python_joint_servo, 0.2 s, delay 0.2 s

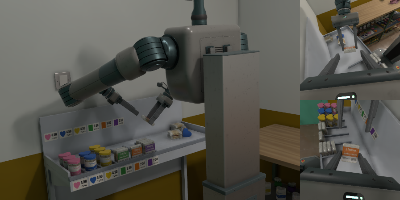R joints 83 46 -116 112 -115 23 7, 583 -96 149, 25 61 -75, 93 -36 3, 65. L joints 64 27 -72 82 -70 68 -69, 610 -16 214, -24 -71 -66, -94 35 -3, 86. Torso joints 921. Base. Camera -991 999 630, 80 -56 -19, -58 -81 -5
right.servo_j([1.448, 0.795, -2.017, 1.951, -2.003, 0.400, 0.130])
right.gripper.move(0.065)
left.servo_j([1.119, 0.477, -1.261, 1.428, -1.221, 1.183, -1.211])
left.gripper.move(0.086)
torso.move(0.921)
base.move(0.000, 0.000, 0.000)

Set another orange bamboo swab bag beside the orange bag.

right.servo_j([1.446, 0.794, -2.017, 1.951, -2.010, 0.391, 0.126])
right.gripper.move(0.063)
left.servo_j([1.119, 0.479, -1.261, 1.432, -1.223, 1.182, -1.211])
